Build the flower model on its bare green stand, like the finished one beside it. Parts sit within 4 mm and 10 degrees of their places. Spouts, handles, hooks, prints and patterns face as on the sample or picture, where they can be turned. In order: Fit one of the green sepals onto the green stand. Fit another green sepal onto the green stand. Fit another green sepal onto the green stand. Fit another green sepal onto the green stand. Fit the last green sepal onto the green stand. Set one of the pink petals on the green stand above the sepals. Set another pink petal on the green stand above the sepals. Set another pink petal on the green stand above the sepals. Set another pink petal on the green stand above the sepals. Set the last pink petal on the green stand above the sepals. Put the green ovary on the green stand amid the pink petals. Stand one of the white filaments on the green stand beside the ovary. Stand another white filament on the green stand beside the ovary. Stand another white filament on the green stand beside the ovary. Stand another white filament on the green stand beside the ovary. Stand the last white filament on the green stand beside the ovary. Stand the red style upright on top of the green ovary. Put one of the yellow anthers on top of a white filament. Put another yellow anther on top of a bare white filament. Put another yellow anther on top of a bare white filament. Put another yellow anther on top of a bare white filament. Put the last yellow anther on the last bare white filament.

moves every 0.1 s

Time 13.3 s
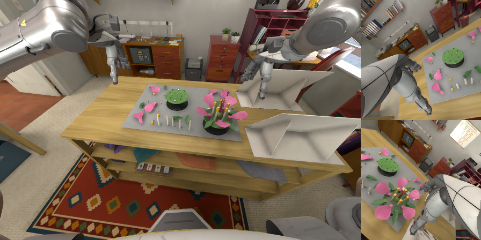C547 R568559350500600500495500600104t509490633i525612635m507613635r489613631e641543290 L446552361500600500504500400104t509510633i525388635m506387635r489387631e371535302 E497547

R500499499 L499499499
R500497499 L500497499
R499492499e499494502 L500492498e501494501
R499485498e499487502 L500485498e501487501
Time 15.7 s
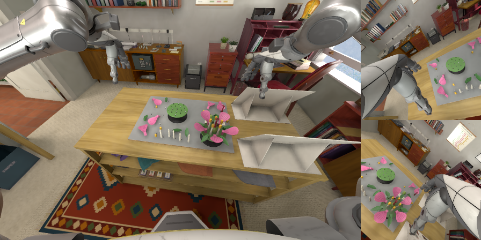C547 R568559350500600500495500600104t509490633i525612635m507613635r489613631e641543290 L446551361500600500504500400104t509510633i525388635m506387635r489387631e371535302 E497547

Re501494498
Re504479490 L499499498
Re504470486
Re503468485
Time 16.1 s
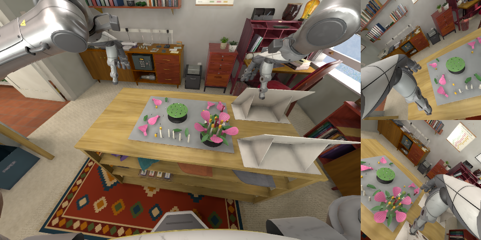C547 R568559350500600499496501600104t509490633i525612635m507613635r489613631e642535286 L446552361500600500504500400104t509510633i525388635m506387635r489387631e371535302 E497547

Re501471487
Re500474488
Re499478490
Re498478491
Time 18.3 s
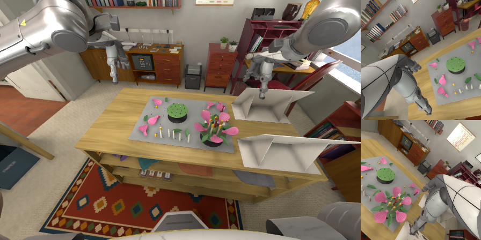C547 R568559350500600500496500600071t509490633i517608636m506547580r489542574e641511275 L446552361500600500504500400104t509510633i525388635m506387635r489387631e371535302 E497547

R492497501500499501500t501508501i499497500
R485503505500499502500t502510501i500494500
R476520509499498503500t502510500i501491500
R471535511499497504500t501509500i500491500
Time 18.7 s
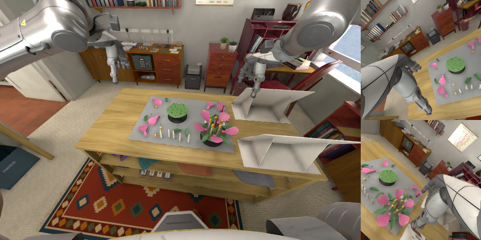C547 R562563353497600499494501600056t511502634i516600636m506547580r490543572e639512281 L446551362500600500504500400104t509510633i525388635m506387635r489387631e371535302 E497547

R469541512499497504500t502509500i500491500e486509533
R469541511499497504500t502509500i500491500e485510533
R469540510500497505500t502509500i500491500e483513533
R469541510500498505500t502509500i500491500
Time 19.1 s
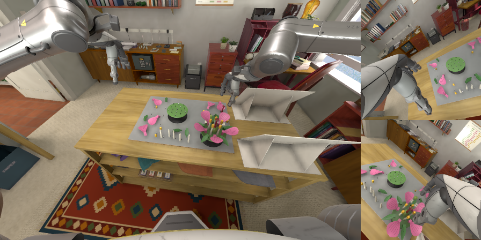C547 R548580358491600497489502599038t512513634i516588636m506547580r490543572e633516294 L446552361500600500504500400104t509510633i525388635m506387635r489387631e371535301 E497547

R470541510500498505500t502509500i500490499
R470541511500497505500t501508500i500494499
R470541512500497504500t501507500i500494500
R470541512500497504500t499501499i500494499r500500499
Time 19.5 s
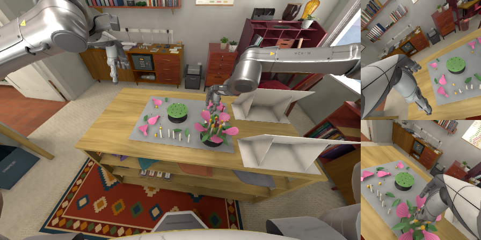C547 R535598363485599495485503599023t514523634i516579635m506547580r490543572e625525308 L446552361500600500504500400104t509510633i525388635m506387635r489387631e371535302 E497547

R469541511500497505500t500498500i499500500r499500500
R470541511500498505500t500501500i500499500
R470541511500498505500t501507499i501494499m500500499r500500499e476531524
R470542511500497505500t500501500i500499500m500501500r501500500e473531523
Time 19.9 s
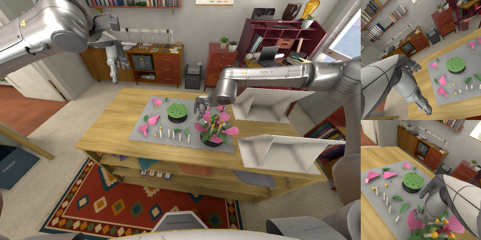C547 R522616368479598493481503598019t514525634i517575635m506547580r489543571e616538318 L446552361500600500504500400104t509510633i525388635m506387635r489387631e371535301 E497547

R470542512501497505500t500501500i500499500
R470541512501498505500t501510498i501491498m500500499r500500499
R470541512500498505500t499500500i499500500m500500501r499500500
R470541512500498505500m500500501
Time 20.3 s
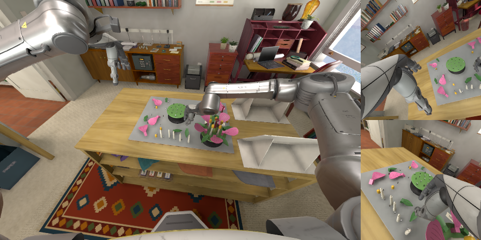C547 R509635374473596491476503597011t515531633i517570634m506547579r489543570e605553326 L446552361500600500504500400104t509510633i525388635m506387635r489387631e371535301 E497547

R471541512501498505500r500500501
R472540511501498504500
R475536509501498504500
R480530508501498504500
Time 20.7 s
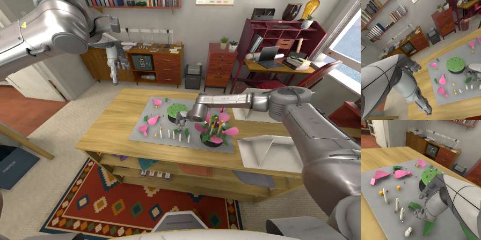C547 R496652379468594489473502596019t514526634i516575635m507547580r489543571e593567330 L446552361500600500504500400104t509510633i525388635m506387635r489387631e371535301 E497547

R488523505i500501500
R495515502
R499506501501500501500
hold
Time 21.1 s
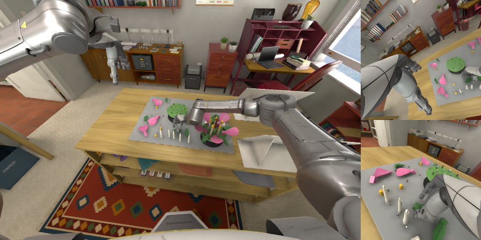C547 R492659380465593489471500596020t514525634i516576635m507547580r489543571e588572330 L446552361500600500504500400104t509510633i525388635m506387635r489387631e371535301 E497547

R501499499
hold
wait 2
R501499498
R501498497
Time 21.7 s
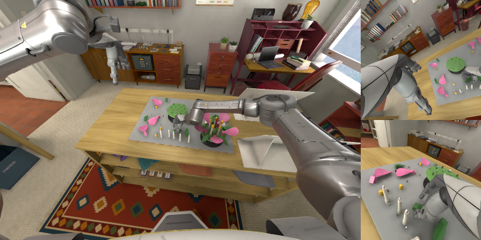C547 R493659380465593490471500596020t514525634i516576635m507547580r489543571e588572330 L446552361500600500504500400104t509510633i525388635m506387635r489387631e371535301 E497547

hold
R501499498
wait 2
R499505498t501504500i500497500
R496513497i500496500
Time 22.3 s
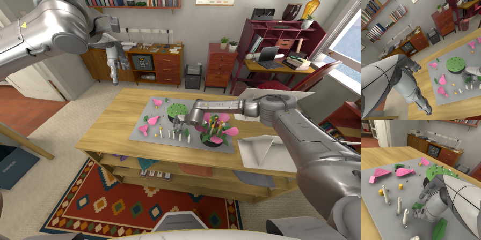C547 R492660380465593490471500596019t515526634i516575635m507547580r489543571e588573330 L446552361500600500504500400104t509510633i525388635m506387635r489387631e371535301 E497547

R496514497500501500500t501504500i500496500
R497509498t501503500i500496500
R499504498t501503500i500496500
R500501498i500496500
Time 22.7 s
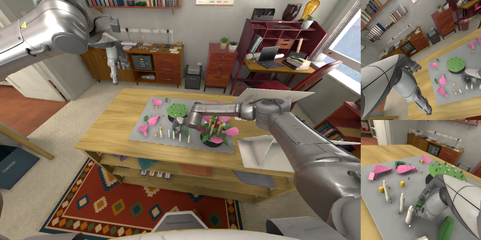C547 R491665380465593490472500596011t515531634i517570635m507547580r489543571e586577329 L446552361500600500504500400104t509510633i525388635m506387635r489387631e371535301 E497547

Rt500503500i500496500
Ri500496500
Rt500503500i500495500
Rt500503500i500495500
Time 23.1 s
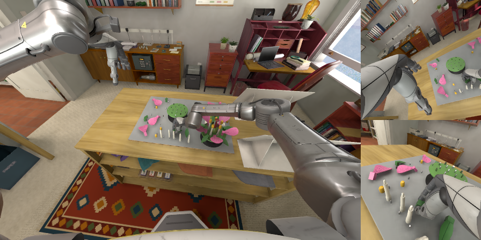C547 R491665380465593490472500596006t516534634i517566636m507547580r489543571e586577329 L446552361500600500504500400104t509510633i525388635m506387635r489387631e371535301 E497547

Rt500501500i500499500
Rt501508498i502491497m500500499r500500499
R501498499t502520493i504480492m500500496r500500497
R501496499t503530488i505471486
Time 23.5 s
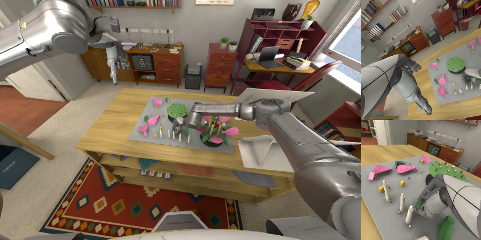C547 R491665380465593490472500596004t516535634i518564635m507547580r489543571e586577329 L446552361500600500504500400104t509510633i525388635m506387635r489387631e371535301 E497547

R501489499500502499500t503529488m500500497r500500497
R501480499500505498500t503529488i504471486m500500497r500500497
R503473503500509496500t503529488m500500497r500500497
R506469509499513495500t503529488m500500497r500500497
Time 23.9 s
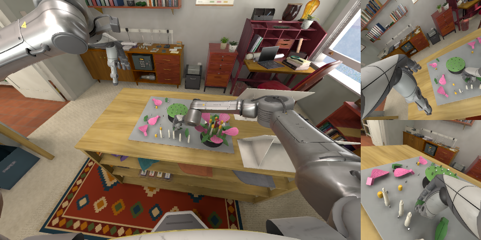C547 R492657381467594492480501598003t516536634i518563635m507547574r489543566e587573330 L446552361500600500504500400104t509510633i525388635m506387635r489387631e371535301 E497547

R510472514499516495500t503529488m500500497r500501497
R513475519500516494500t503529488i505472487m500500497r500501497
R515479522500516494500t503529488m500500497r500501497
R517482525500517495500t503529488m500500497r500501498
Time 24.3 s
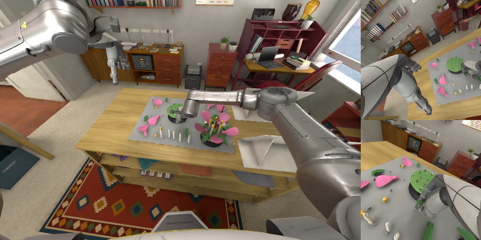C547 R497647389474596499503502600003t516536634i517563635m507548571r489544562e585566332 L446552361500600500504500400104t509510633i525388635m506387635r489387631e371535301 E497547

R518485525500517496500t503529488m500501497
R517486525501516496500t503529488r500502499
R517488526501516495500t503529488
R518489526501517496500t503529488
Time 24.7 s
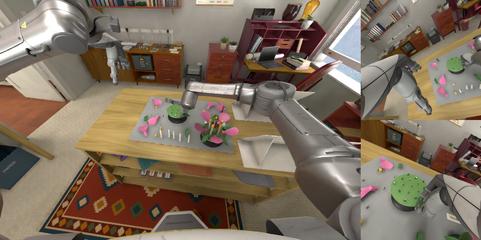C547 R505642401480598504528501596003t516536634i517563635m507549568r489546560e581562334 L446552361500600500504500400104t509510633i525388635m506387635r489387631e371535301 E497547

R517492524502516496500t503529488
R515496521502513497500t503529488
R511502515502510498500t503529488
R506507506501506499500t503529488
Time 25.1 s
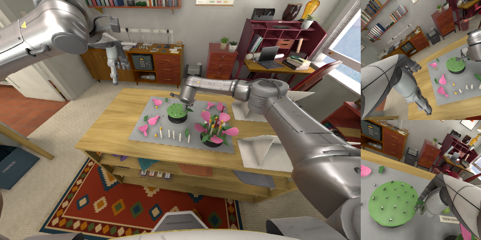C547 R511640410485598510546498589003t516536634i517563635m507549568r489547560e576562335 L446552361500600500504500400104t509510633i525388635m506387635r489387631e371535301 E497547

R503506501501503499500t503529488
R501502499t503529488
Rt503529488
Rt503529488
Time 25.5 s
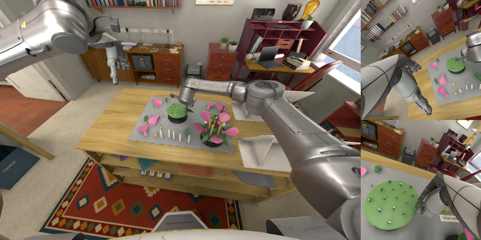C547 R512642411486598511549497587003t516536634i517563635m507549568r489547560e574563335 L446552361500600500504500400104t509510633i525388635m506387635r489387631e371535301 E497547

Rt503529488
R501501500t503529488
R502503501t503529488
R502503500t503529488
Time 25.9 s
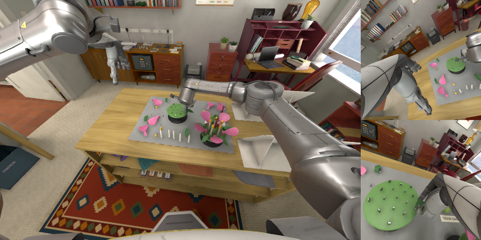C547 R512643412486598511549497587003t516536634i517563635m507549568r489547560e574563335 L446552361500600500504500400104t509510633i525388635m506387635r489387631e371535301 E497547

R501502499t503529488
R501503498t503529488
R501504498t503529488
R501503499t503529488
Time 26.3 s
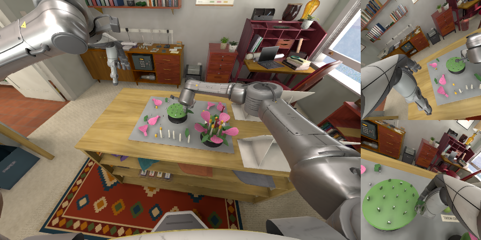C547 R512645411486598511548497587003t516536634i517563635m507549568r489547560e574564335 L446552361500600500504500400104t509510633i525388635m506387635r489387631e371535301 E497547

Rt503529488
Rt503529488
Rt503529488
Rt503529488
R501502499500502499500t503529488
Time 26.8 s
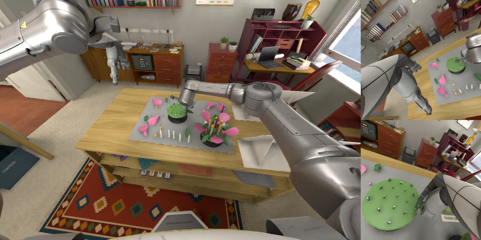C547 R512645412486598511548497587003t516536634i517563635m507549568r489547560e573565335 L446552361500600500504500400104t509510633i525388635m506387635r489387631e371535301 E497547

R501506498500504499500t503529488
R501509498500504499500t503529488
R501511499t503529488
R501510499t503529488
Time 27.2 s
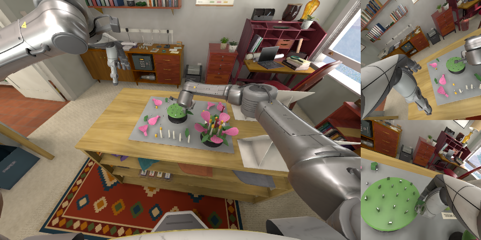C547 R512648412488599511552497585003t516536634i517563635m507549568r489547560e571566336 L446552361500600500504500400104t509510633i525388635m506387635r489387631e372535301 E497547

R502508498t503529488
Rt503529488
Rt503528488
Rt503528488
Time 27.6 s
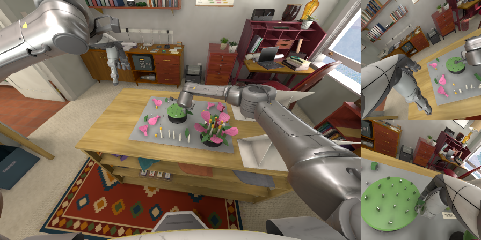C547 R512648412488599512552496585003t516537633i517563635m507549568r489547560e570567336 L446552361500600500504500400104t509510633i525388635m506387635r489387631e372535302 E497547

Rt503528488
Rt502524491i504476489
R501504499t501510497i502489497
R501499500t500499500i499500500
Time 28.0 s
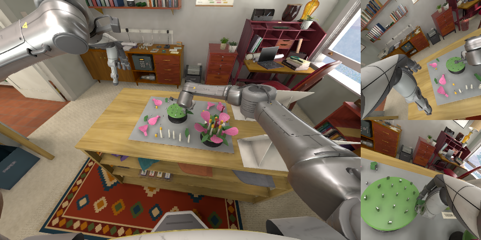C547 R512648412488599512553496585003t516536633i521563636m507549568r489547560e570567336 L446552362500600500504500400104t509510633i525388635m506387635r489387631e371535302 E497547

R500499500i497501500
hold
R501499498t500501500i499501500
Rt500499500i499502500
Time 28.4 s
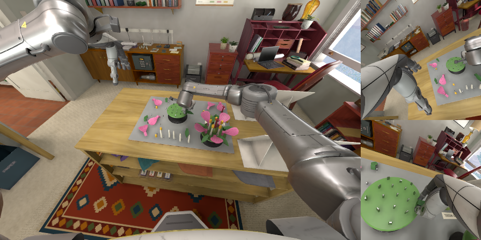C547 R512648411488599511552497585007t516534634i518565636m507549568r489547560e571566335 L446552361500600500504500400104t509510633i525388635m506387635r489387631e371535301 E497547

Rt499497499i498504499
hold
Rt500498500m500500502r500499502
Rt500500501i500501500m500499505r500499505
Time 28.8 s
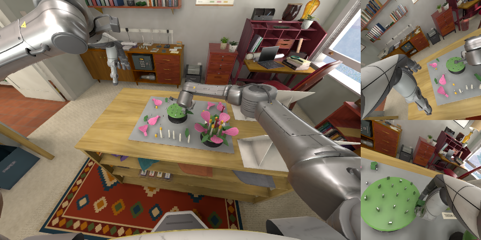C547 R512648411488599511552497585011t515531633i516569635m507548569r489546562e571566335 L446552361500600500504500400104t509510633i525388635m506387635r489387631e371535301 E497547

R501498499m500497506r500499506
R501489499t500500501m500499507r500499506
R501477499r500499505
R501471498m500501505r500498504
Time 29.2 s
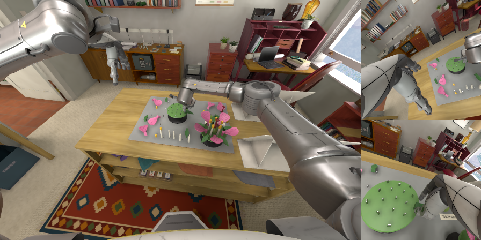C547 R512642411488599511552497585011t515531634i517570635m507547576r489544569e572563336 L446552361500600500504500400104t509510633i525388635m506387635r489387631e371535301 E497547

R500471498m500500502
R501478499i500500501m500500502
R501486499m500500502
hold
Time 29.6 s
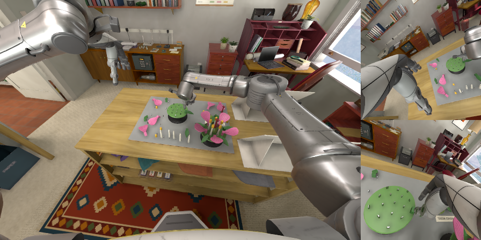C547 R512634412488599511552497585011t515531634i517570636m507546580r489543571e574558336 L446552361500600500504500400104t509510633i525388635m506387635r489387631e371535301 E497547

R500498499
hold
hold
hold
B501500504
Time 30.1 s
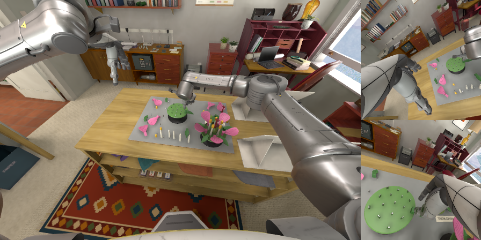C547 R512634411488599511552497585011t515531634i517570636m507547580r489543571e574558336 L446552361500600500504500400104t509510633i525388635m506387635r489387631e371535301 E497547

B503499513
B506499524
B509498534
B512498544
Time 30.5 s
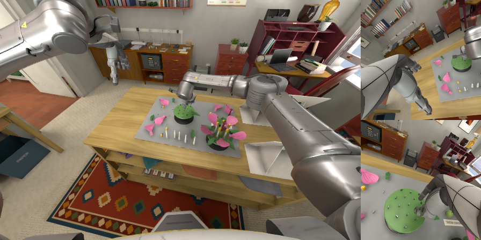C547 R512634412488599511552497585011t515531634i517570636m507547580r489543571e575558335 L446552361500600500504500400104t509510633i525388635m506387635r489387631e372535303 E497547

R500499499 B515498553
B517497561
B518497567
B519497573
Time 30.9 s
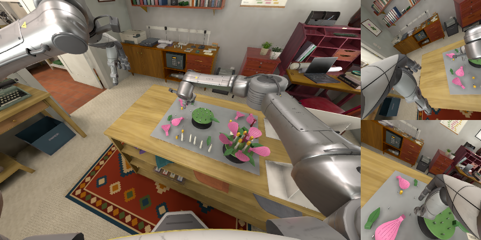C547 R512634411488599511552497585011t515531634i517570636m507547580r489543571e576558333 L446552361500600500504500400104t509510633i525388635m506387635r489387631e373535303 E497547

B521497577
B522497580
B522497580
B521497580
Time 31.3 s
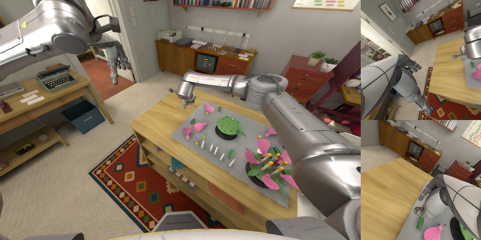C547 R512634411488599511552497585011t515531634i517570636m507547580r489543571e577558332 L446552361500600500504500400104t509510633i525388635m506387635r489387631e374535303 E497547

B521497578
B520497574
B518497568
B517498563
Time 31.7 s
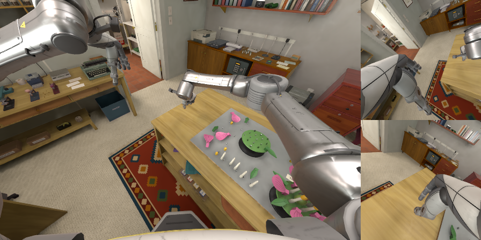C547 R512634411488599511552497585011t515531634i517570636m507547580r489543571e576558333 L446552361500600500504500400104t509510633i525388635m506387635r489387631e373535303 E497547

B515498555
B513498546
B510498537
B507499527
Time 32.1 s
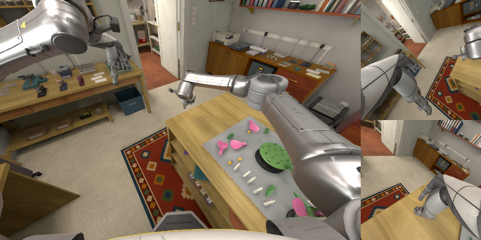C547 R512634411488599511552497585011t515531634i517570636m507547580r489543571e575558335 L446552361500600500504500400104t509510633i525388635m506387635r489387631e373535302 E497547

B504499516
hold
hold
hold
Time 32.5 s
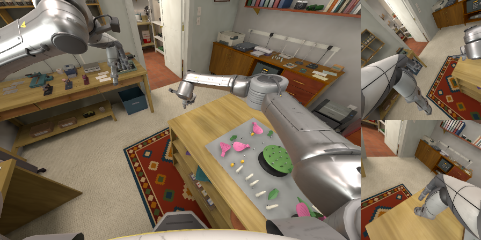C547 R512634411488599511552497585011t515531634i517570636m507547580r489543571e574558336 L446552361500600500504500400104t509510633i525388635m506387635r489387631e371535301 E497547

hold
hold
hold
hold
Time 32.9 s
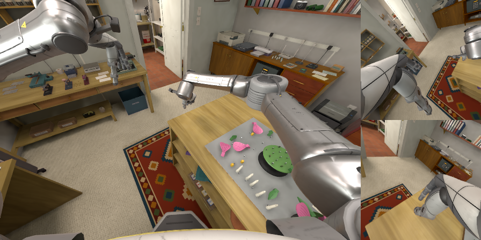C547 R512634411488599511552497585011t515531634i517570636m507547580r489543571e574558336 L446552361500600500504500400104t509510633i525388635m506387635r489387631e371535301 E497547

hold
E496500
E479499
E451499
E417498
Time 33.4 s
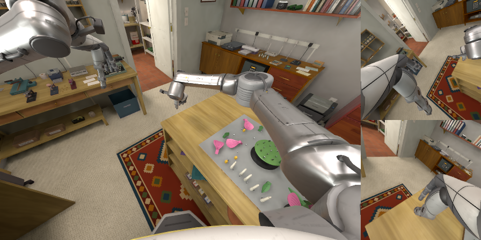C547 R491634412487599510542497591011t515531634i517570636m507547580r489543571e561558344 L431552354500600500516500401104t509510633i525388635m506387635r489387631e364535286 E490547

E387497
E366496
E357496
E362496
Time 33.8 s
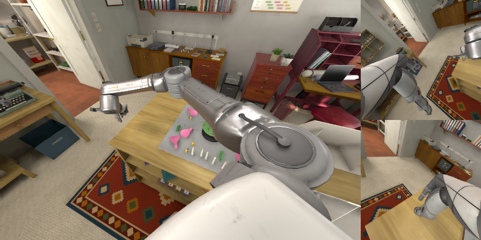C546 R396635379484599501488497599011t515531634i517570636m507547580r489543571e492558359 L376553298500600500566500425104t509510633i525388635m506387635r489387631e356536205 E458546

E380497
E409498
E445499
hold
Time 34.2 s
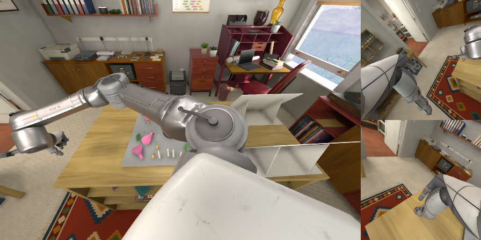C545 R350635332484599495453497588011t515531634i517570636m507547580r489543571e446558347 L360553250500600500588500453104t509510633i525388635m506387635r489387631e374536155 E437545

hold
hold
hold
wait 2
R505492502499503500500i500501500
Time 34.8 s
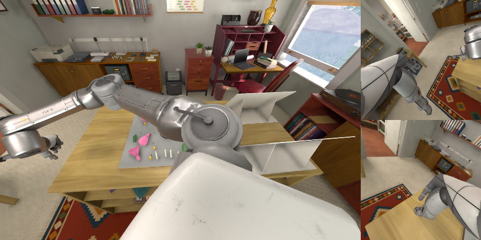C545 R347635327484599495450497587011t515531634i517570636m507547580r489543571e442558345 L360553245500600500590500456104t509510633i525388635m506387635r489387631e377536151 E435545

R509486505498506499500t500499500
R517490510498511498500
R524499513497516497500
R527505515496518497500
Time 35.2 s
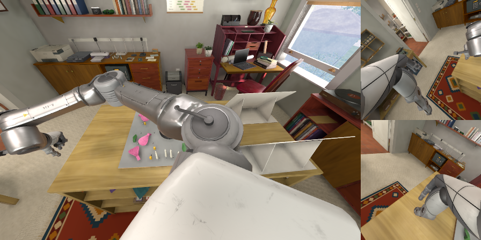C545 R352631330485599494461500592012t515530634i517571636m507547580r489543571e445556348 L360553245500600500590500456104t509510633i525388635m506387635r489387631e377536151 E435545

R527507516496518497500
R527508516496518497500
R527508515496518496500
R526507515497518496500
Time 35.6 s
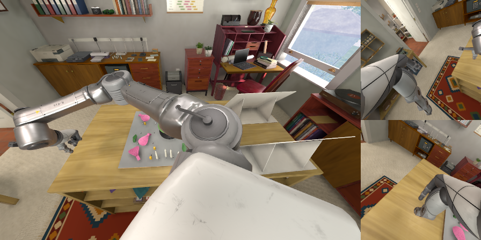C545 R364635337488599491490507599012t515530634i517571636m507547580r489543571e448558352 L360553245500600500590500456104t509510633i525388635m506387635r489387631e377536151 E435545

R526507515497518496500
R527507515497518496500
R527507515497518496500
R527508515497518496500
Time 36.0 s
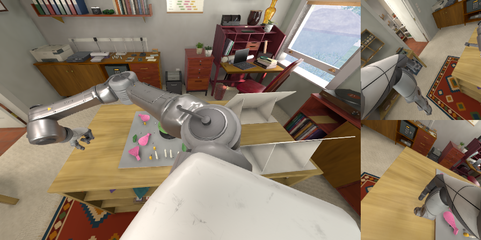C545 R375638343490599490517512598012t515530634i517571636m507547580r489543571e452560356 L360553245500600500590500456104t509510633i525388635m506387635r489387631e377536151 E435545

R526508515497518496500
R526507515497518496500
R526507515497518495500
R526507515497517495500
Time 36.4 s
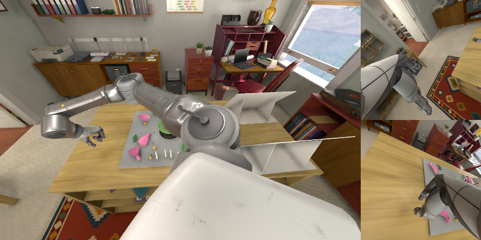C545 R386642349493599488544514589012t515530634i517571636m507547580r489543571e457563359 L360553245500600500590500456104t509510633i525388635m506387635r489387631e377536151 E435545

R526507514498517496500
R527507515498518496500
R526507515498518495500
R526508514498517495500
